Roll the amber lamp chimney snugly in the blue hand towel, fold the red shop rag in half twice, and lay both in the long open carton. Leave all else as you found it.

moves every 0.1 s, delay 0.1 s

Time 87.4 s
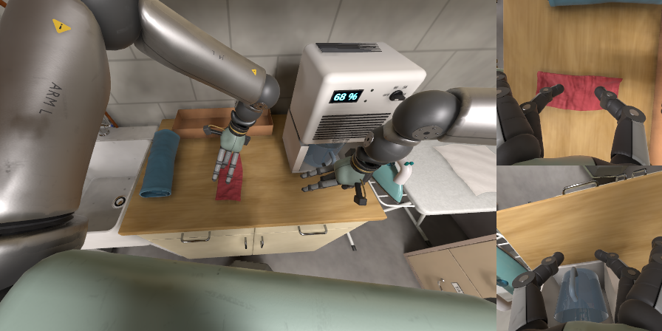C554 R569620318500599514400499506048t500466645i523602629m500532647r477603629e625523274 L475619348457590499498500600048t500534645i523397629m500468647r477397629e449511319 E506554

hold
hold
hold
hold
hold
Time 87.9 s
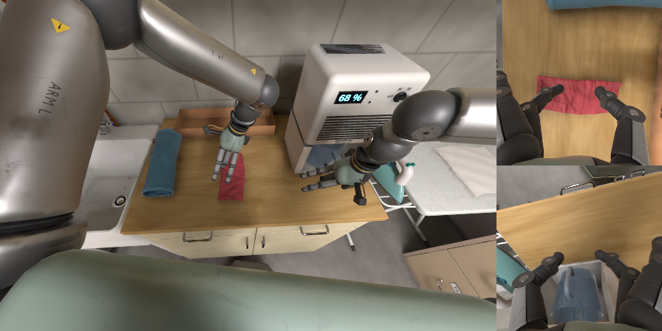C554 R570619318501599514400500506048t500466645i523602629m500532647r477603629e630523274 L477620348458591499498500600048t500534645i523398629m500468647r477397629e454511319 E506554

hold
hold
hold
R499499499 L498505499
L500512499
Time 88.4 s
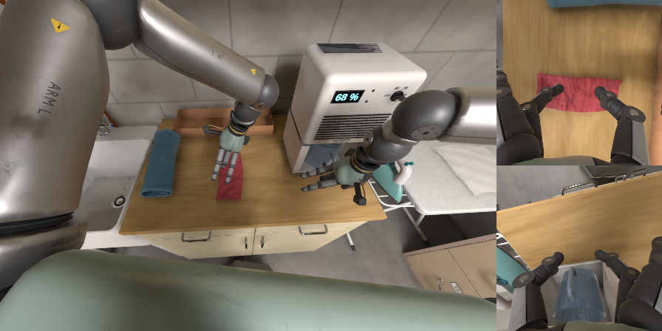C554 R570619318501599515400500506048t500466645i523602629m500532647r477603629e629523274 L476620348458591499498500600048t500534645i523398629m500468647r477397629e454511319 E506554

L500519499501501500500
L499524500
R498499499 L497527499501501500500
L496526500
L497526500501501499500
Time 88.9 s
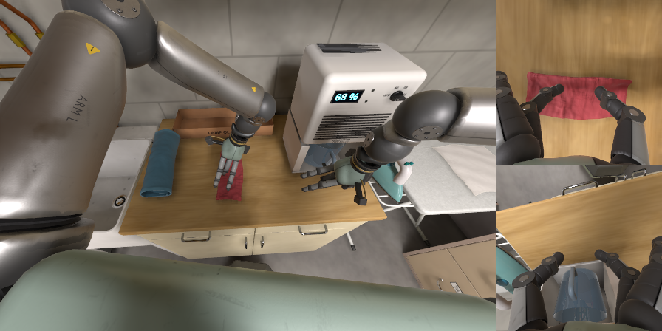C554 R570619318501599515400500506048t500466645i523602629m500532647r477603629e629523274 L476633349457590501499499600048t500534645i523398629m500468647r477397629e455520323 E506554

L498525499
L498522499501500500500
L498519499
L499513499
L499508499
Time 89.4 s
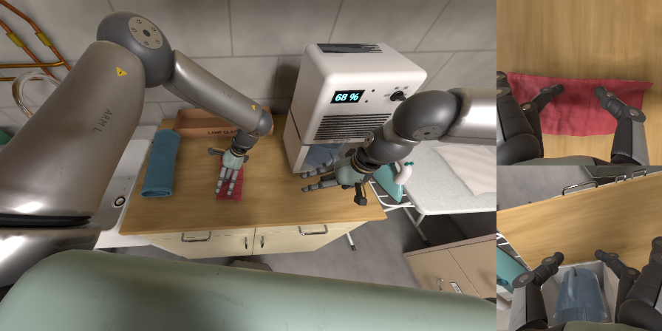C554 R570619318501599515400500506048t500466645i523602629m500532647r477603629e629523274 L475645349457590502500498600048t500534645i523398629m500468647r477397629e456527325 E506554

L499504499
hold
hold
L499503500501500499500t500498500m500501501
Lt500495500m500504501
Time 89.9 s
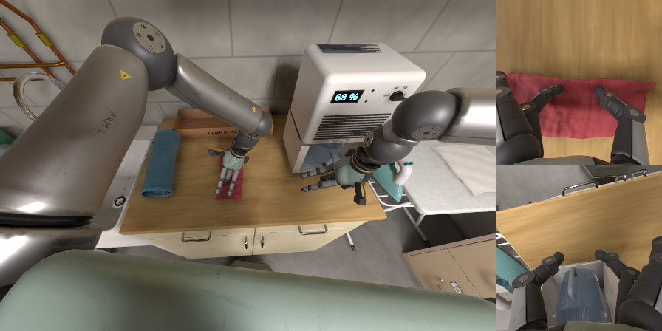C554 R570619318501599515400500506048t500466645i523602629m500532647r477603629e629523274 L475645349457590502500498600049t500534645i523398629m500468646r477397629e457529326 E506554

hold
Lt500495500
Lt500495500
Lt500495500
Lt500495500
Lt500495500m500505500
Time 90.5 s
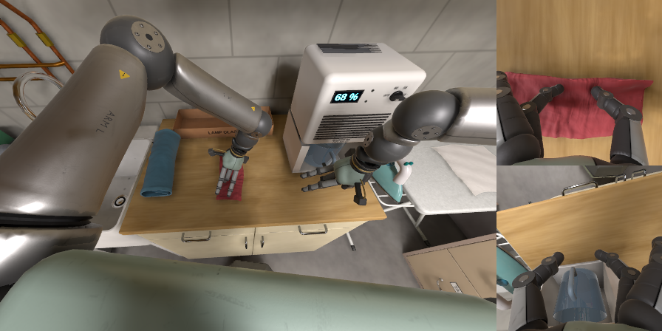C554 R570619318501599515400500506048t500466645i523602629m500532647r477603629e629523275 L475645349458591502500498600042t500527645i523398629m500468646r477397629e456529326 E506554

Lt500495500
Lt500495500
Lt500494500m500501501
Lm500499501
Lt500494499
Lt500494499
Lt500494499
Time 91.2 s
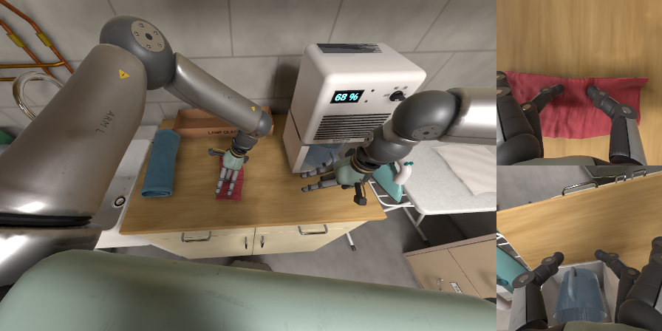C554 R570619318501599515400500506048t500466645i523602629m500532647r477603629e629523274 L475645349458591502500497600034t500520645i523398629m500468646r477397629e456529326 E506554

Lt500495500
Lt500495500
Lt500496500
Lt500495500
Lt500495500
Lt500495500
Lt500495500
Lt500494500
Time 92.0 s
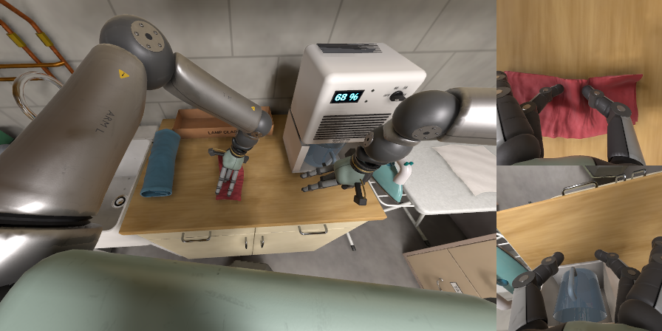C554 R570619318501599515400500506048t500466645i523602629m500532647r477603629e629523274 L475645350458591502500497600028t500513645i523398629m500468646r477397629e456529326 E506554

hold
Lt500494499
Lt500494499
Lt500494499
Lt500495500
Lt500495500
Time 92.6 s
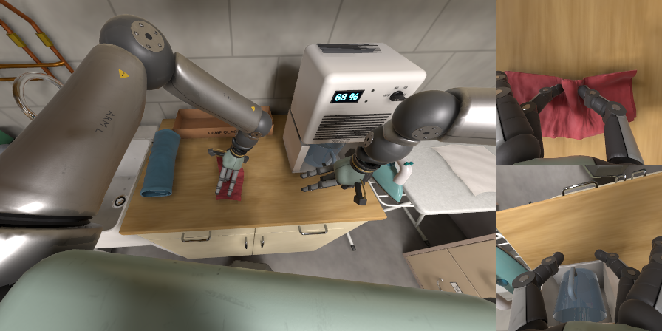C554 R570619318501599515400500506048t500466645i523602629m500532647r477603629e629523274 L475645349458591502500497600021t500506645i523398629m500468646r477397629e456529326 E506554

Lt500497498m500506499
Lt500489494i500504504m500520495r500505504
Lt500483490i500506505m500531490r500506505
L498502498t500483490i500506505m500530489r500506505
L499494498t500485492i500506505m500523491r500506505e502494498
L499485499i500506505r500506505
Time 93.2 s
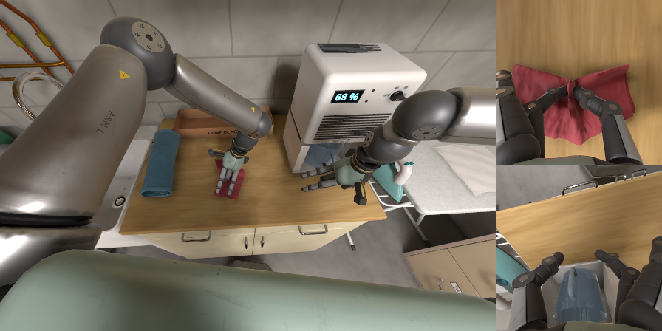C554 R570619318501599515400500506048t500466645i523602629m500532647r477603629e629523274 L475645349458591502500497600000t500498641i523403634m500481643r477402633e456528325 E506554

L499476499t500487493i500507505m500520493r500507505
L499472498t500492497i500506504m500511497r500507504
L499474499t500495498m500508499r500507504
L498479499i500504503r500507504
L499489499i500505503m500509498r500507504
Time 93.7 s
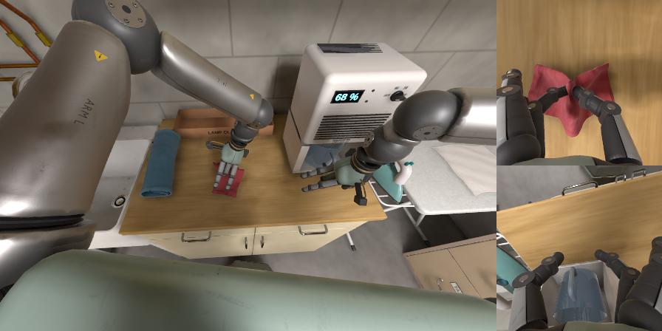C554 R570619318501599515400500506048t500466645i523602629m500532647r477603629e629523274 L475633349458591503500497600001t500498643i523411640m500480645r477412640e454519323 E506554

Li500504502r500507504
Li500501500m500510497r500507503
Li500501500
Lt500494497i500503501
L499498499i500504502r500501501
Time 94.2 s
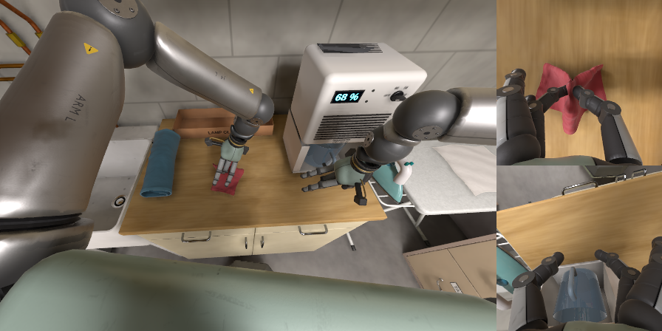C554 R570619318501599515400500506048t500466645i523602629m500532647r477603629e629523274 L475632349458591502500497600001t500498643i523415642m500480645r477422645e454518323 E506554

L498495500i500505502
L497491500i500505502
L496483501
L495476502500501500500
L493473503500505500500
